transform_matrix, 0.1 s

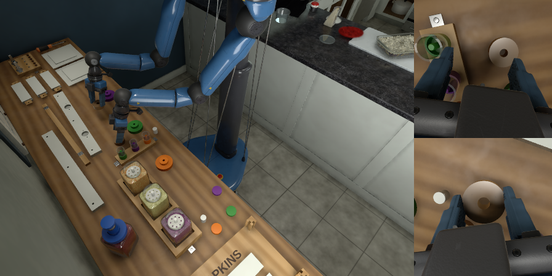R 557 -333 975, 31 15 -94, 42 -91 0, 51. L 587 -82 966, 32 -12 -94, -37 -93 0, 74. Base. Camera 804 764 1913, -43 -45 -78, -74 67 1
right matrix: 0.854 0.419 0.308 0.557 0.393 -0.908 0.146 -0.333 0.340 -0.003 -0.940 0.975; gripper: 0.051
left matrix: 0.875 -0.366 0.315 0.587 -0.346 -0.930 -0.122 -0.082 0.338 -0.002 -0.941 0.966; gripper: 0.074
base: 0.000 0.000 0.000

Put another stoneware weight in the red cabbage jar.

right matrix: 0.854 0.420 0.308 0.556 0.393 -0.908 0.146 -0.332 0.341 -0.004 -0.940 0.975; gripper: 0.048
left matrix: 0.851 -0.421 0.313 0.583 -0.396 -0.907 -0.145 -0.115 0.345 0.000 -0.939 0.931
